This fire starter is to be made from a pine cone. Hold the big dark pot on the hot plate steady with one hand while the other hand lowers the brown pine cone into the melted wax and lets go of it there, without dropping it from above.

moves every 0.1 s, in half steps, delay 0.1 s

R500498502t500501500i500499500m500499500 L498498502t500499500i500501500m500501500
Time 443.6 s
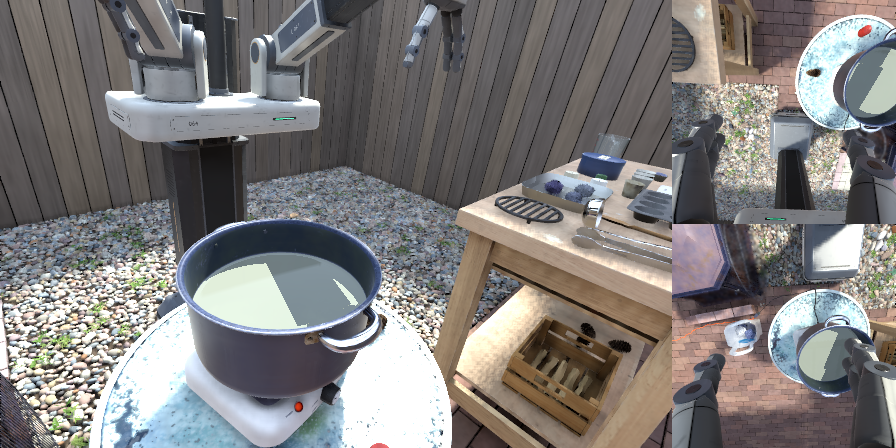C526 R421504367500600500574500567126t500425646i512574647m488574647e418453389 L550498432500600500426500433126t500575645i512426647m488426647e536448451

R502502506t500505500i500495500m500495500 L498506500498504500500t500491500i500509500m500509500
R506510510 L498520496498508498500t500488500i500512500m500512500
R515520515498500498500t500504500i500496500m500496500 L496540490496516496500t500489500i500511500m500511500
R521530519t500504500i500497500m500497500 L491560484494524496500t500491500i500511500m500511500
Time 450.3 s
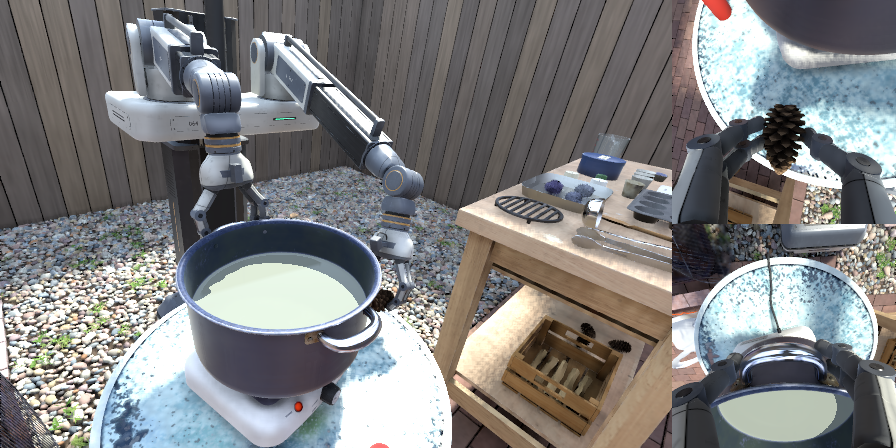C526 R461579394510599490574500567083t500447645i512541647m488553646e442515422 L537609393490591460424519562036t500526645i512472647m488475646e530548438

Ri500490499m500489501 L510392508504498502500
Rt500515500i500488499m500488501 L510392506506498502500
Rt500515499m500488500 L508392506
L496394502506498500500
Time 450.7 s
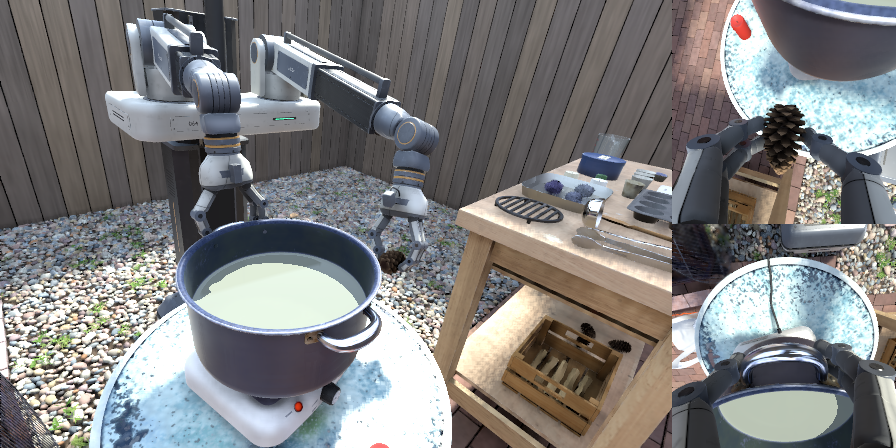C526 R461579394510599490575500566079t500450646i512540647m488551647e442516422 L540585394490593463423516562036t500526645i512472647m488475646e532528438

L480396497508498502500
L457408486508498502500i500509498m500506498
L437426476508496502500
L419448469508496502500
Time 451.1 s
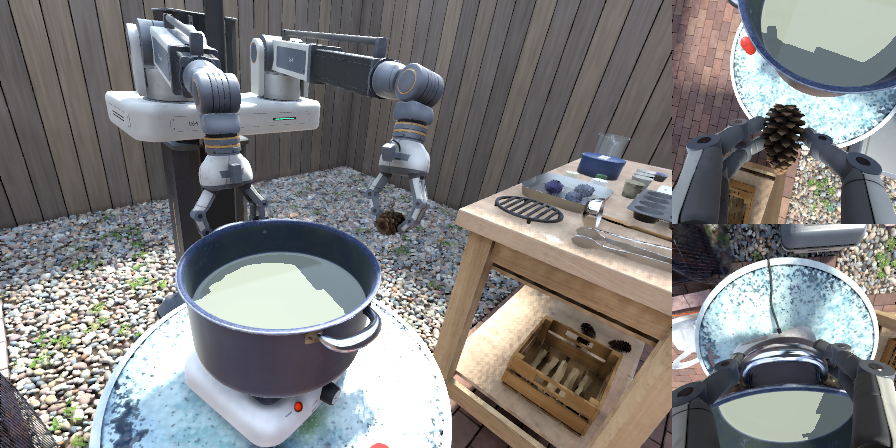C526 R461579394510599490575500566078t500450645i512540647m488551647e442516422 L533565392490594468422513561036t500526645i512472647m488475646e528509435

L407468466508498502500
L402486464508498502500
L402496464508498502500
L404512464506498502500
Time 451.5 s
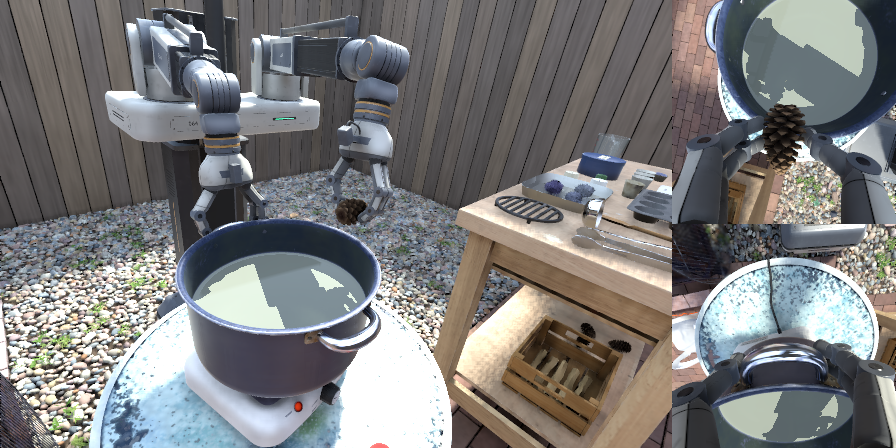C526 R461579394510599490575500566078t500450645i512540647m488551647e442516422 L513559385490596474420508560036t500526645i512472647m488475646e512502426

L408530464506498502500
L423548469
L441562474502498500500
L459558484
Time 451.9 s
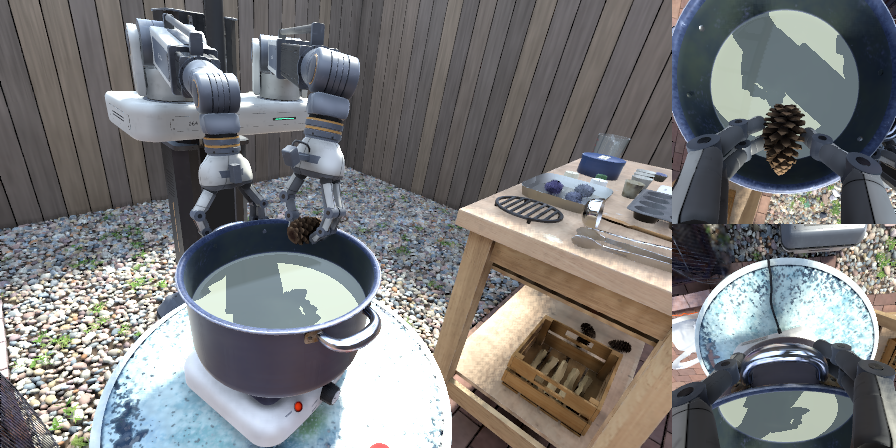C526 R461579394510599490575500566078t500450645i512540647m488551647e442516422 L495568377490597478419505559036t500526645i512472647m488475646e496507416

L476546491
L490526496
hold
L500498502
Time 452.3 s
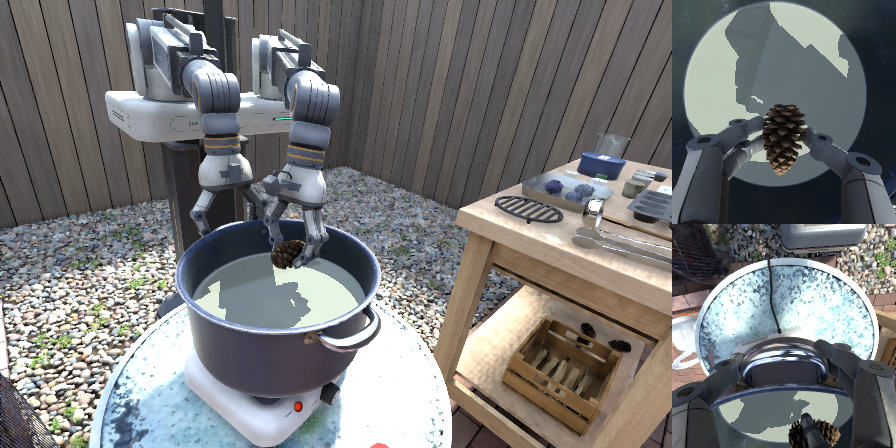C526 R461579394510599490575500566078t500450645i512540647m488551647e442516422 L490577375490597478419505559036t500526645i512472647m488475646e491515413

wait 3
L500498502
L500508502
L500520500
L502530500
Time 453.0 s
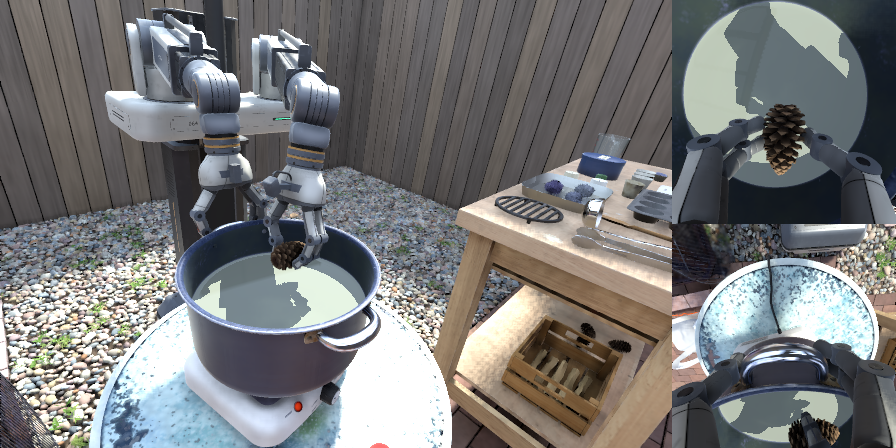C526 R460579395510599490575500566078t500450645i512540647m488551647e442516422 L490578375490597478419505559036t500526645i512472647m488475646e491516413

L502532500
L500526502
L500518502
L500516502
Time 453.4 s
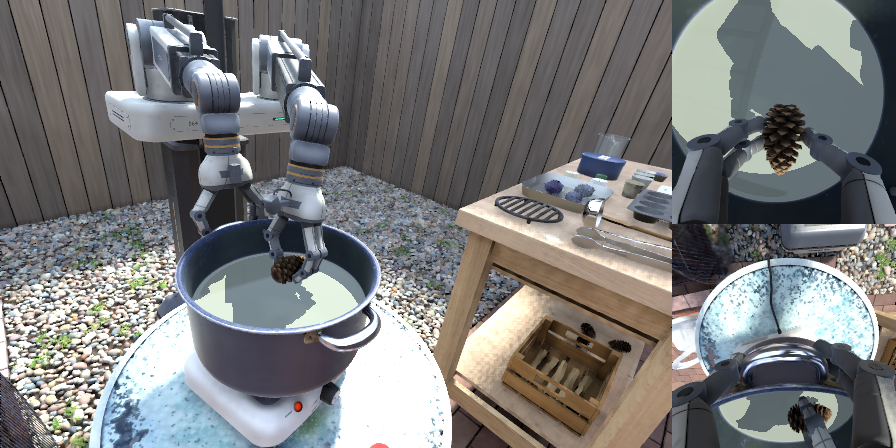C526 R460579395509599490575500566078t500450645i512540647m488551647e442516422 L490584374490597478419505559036t500526645i512472647m488475646e491522413

L500514500t500493498i500506499m500504499
L500508500t500498500i500502500m500501500
Lt500501500i500499500m500499500
Lt500502500i500498500m500498500
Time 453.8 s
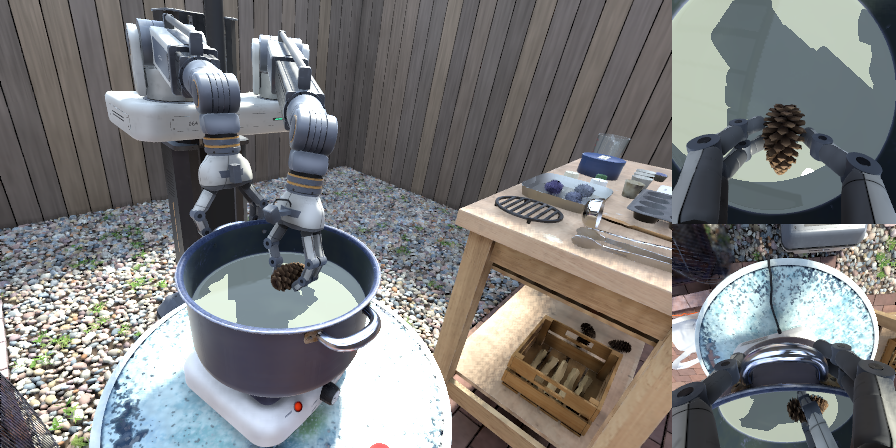C526 R460579395509599490575500566078t500450645i512540647m488551647e442516422 L490588374490597478419505559036t500527645i512472647m488475646e491525412

Lt500503500i500497500m500497500
Lt500504500i500496500m500496500
Lt500510500i500491500m500489500
Li500493500
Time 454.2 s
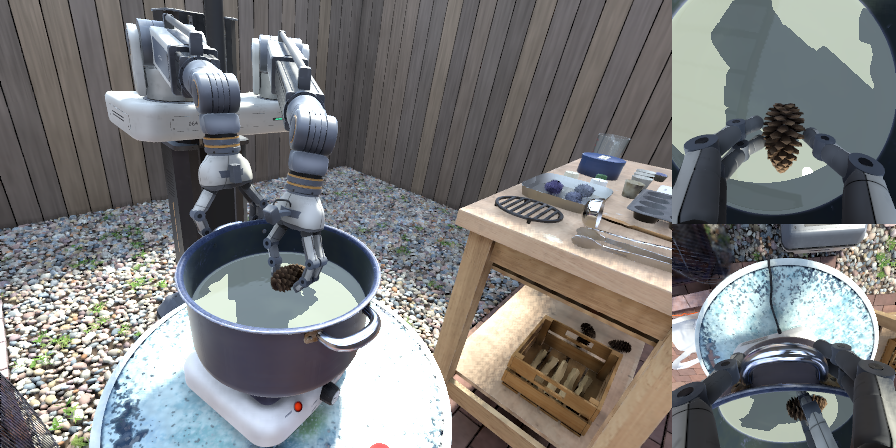C526 R460579395509599490575500566078t500450645i512540647m488551647e442516422 L490588374490597478419505559043t500530646i512469647m488472646e491525413

hold
hold
Lt500502500i500498500m500497500
hold
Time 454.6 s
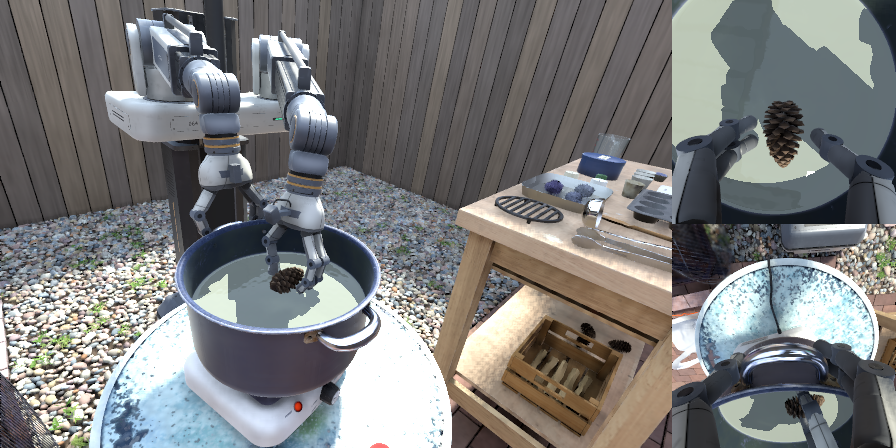C526 R460579395509599490575500566078t500450645i512540647m488551647e442516422 L490588374490597478419505559059t500538646i512463647m488463646e491525413

hold
hold
L500496502t500502500i500498500m500499500
L502484502
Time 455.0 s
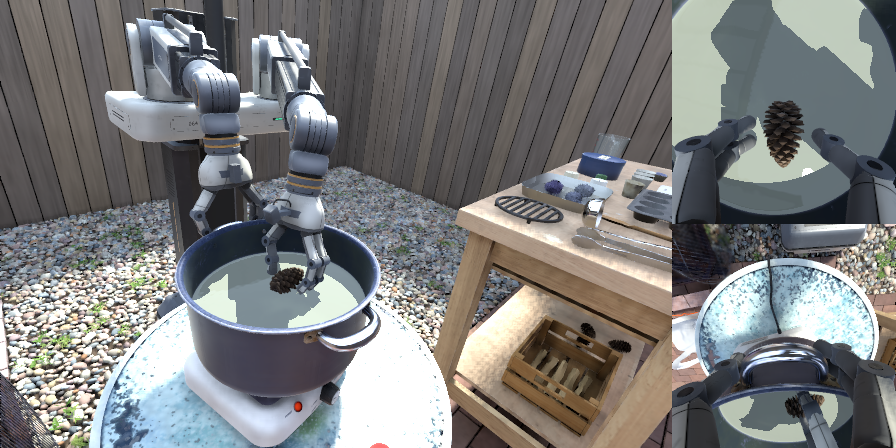C526 R460579395509599490575500566078t500450645i512540647m488551647e442516422 L490588374490597478419505559061t500540646i512461647m488461646e491525413

Rt500511500i500492499m500492500 L502466504i500499500
Rt500504500i500497500m500497500 L502442506
Rt500499500i500501500m500501500 L502422506
Rt500498500i500502500m500502500 L506408508
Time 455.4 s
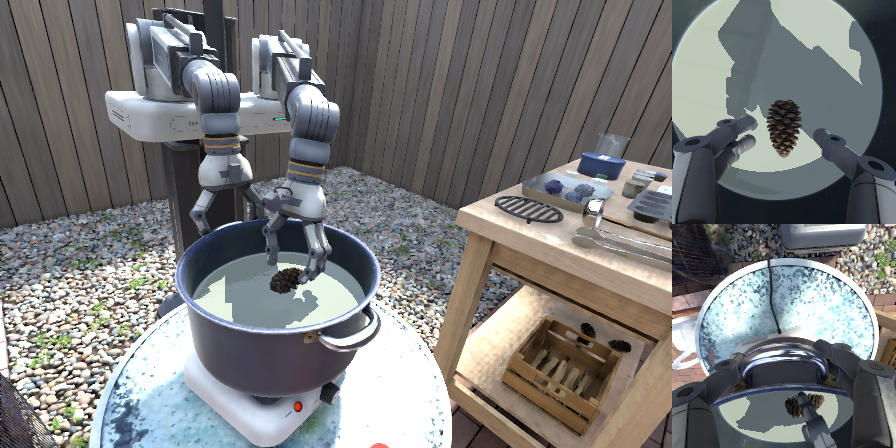C526 R460579395509599490575500566079t500450645i512540647m488552647e442516422 L491581375490597478419505559064t500541646i512460647m488461646e491519413

Rt500497500i500503500m500503500 L512402512502500502500
Rt500497500i500504500m500504500 L523404519
R500494502t500488500i500520500m500512500 L533410527500500500500
R498480504t500485499i500524499m500513500 L541420530
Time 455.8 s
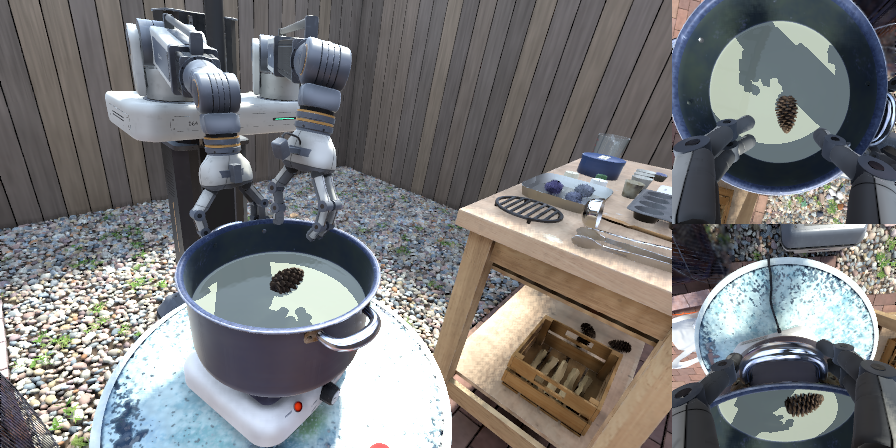C526 R461579394510599490575500567086t500446645i512543647m488555647e442515422 L494561377490597479419504559064t500541646i512460647m488461646e494502415

R494462508t500489500i500518500m500508500 L543434532
R490440512t500497500i500507499m500501500 L535452527
R487422517 L525468517
R485412517 L512484510
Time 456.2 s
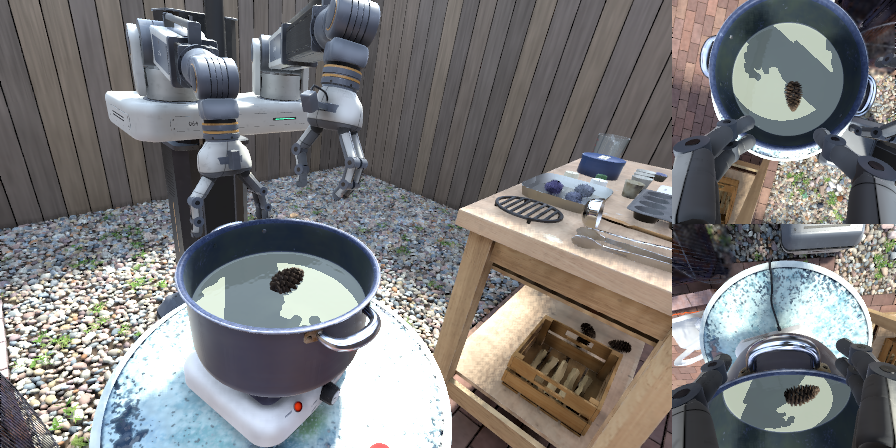C526 R460571396510599490574500567115t500433645i512565647m488565647e441510424 L502546383490597479419504558064t500541646i512460647m488461646e501490421

R485414517t500501500 L502492504
R488432512
R492454508
R496476504
